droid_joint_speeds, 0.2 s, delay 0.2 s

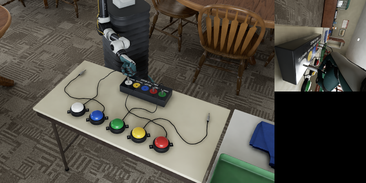R joints 2 6 101 3 -35 -64, 546 -303 117, 64 -56 -53, 68 73 5, 0, tips 17 36 106, 19 54 108, 6 43 71, -10 40 63, -21 39 57. Torso joints 387. Base. Camera 1786 -992 1315, -62 38 -68, 52 85 0

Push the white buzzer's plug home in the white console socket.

[0.00, -0.01, -0.17, 0.01, 0.16, -0.02, 1.00, 0.000, 0.000, 0.000, -0.001, -0.005, 0.001, 0.000, 0.000, -0.014, 0.000, 0.000, -0.009, -0.005, 0.003, -0.004, -0.001, 0.000, 0.000, 0.00]
